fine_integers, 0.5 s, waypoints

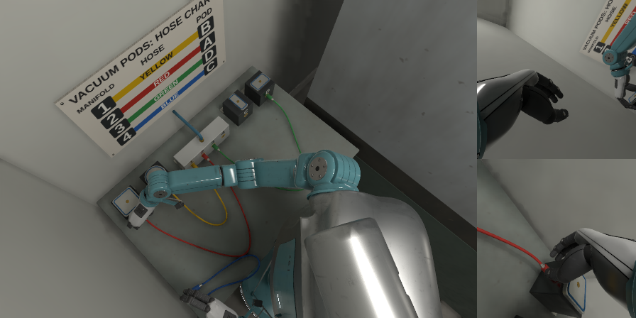R 588 -187 80, 21 -12 -97, 62 78 4, 25, tips 15 27 124, 24 67 126, 7 67 125. L 374 55 270, 89 -25 -39, -31 32 -89, 25, tips 15 -26 124, 24 -67 126, 6 -67 125. Base. Camera 251 -6 1181, 1 -35 -94, -100 -4 1
58810,-18651,7996,9583,27408,-663,2547,1493,2665,12426,2373,6724,12563,663,6700,12514,37388,5450,26988,-10828,18342,-10129,2547,1518,-2641,12439,2398,-6680,12570,618,-6697,12519,0,0,0

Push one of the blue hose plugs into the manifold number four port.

57334,-17291,10391,8243,24125,-2397,2537,1507,2682,12427,2371,6729,12515,681,6685,12518,37368,5465,26992,-10829,18338,-10126,2547,1507,-2654,12438,2356,-6691,12586,612,-6766,12552,2,-5,-1
